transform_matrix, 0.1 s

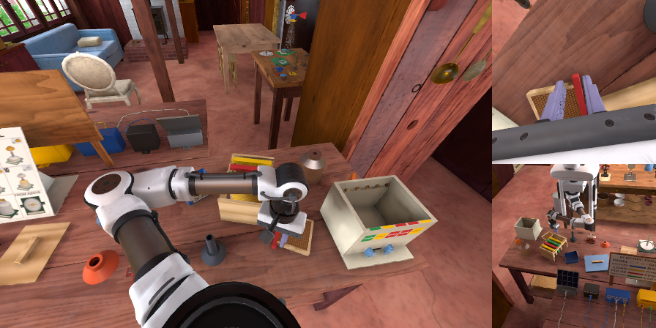R 472 -137 65, -9 5 -99, 50 86 0, 27. Base. Camera 250 -14 599, 70 -12 -70, -17 -99 0
matrix: -0.858 0.505 -0.092 0.472 0.502 0.863 0.054 -0.137 0.107 0.000 -0.994 0.065; gripper: 0.027
base: 0.000 0.000 0.000

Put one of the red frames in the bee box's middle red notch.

matrix: -0.859 0.504 -0.092 0.472 0.501 0.864 0.055 -0.137 0.107 0.001 -0.994 0.063
